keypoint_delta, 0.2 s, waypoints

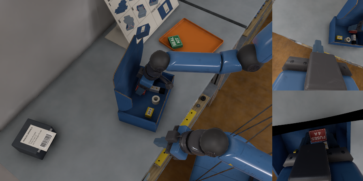R -15 977 635, -32 94 13, 35 -1 93, 54. L 44 856 330, -63 73 28, 40 -2 92, 0. Base. Camera 1818, -3 85 53, 100 4 0

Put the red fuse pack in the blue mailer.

R501517502501500505496500494 L500500500 B500500500
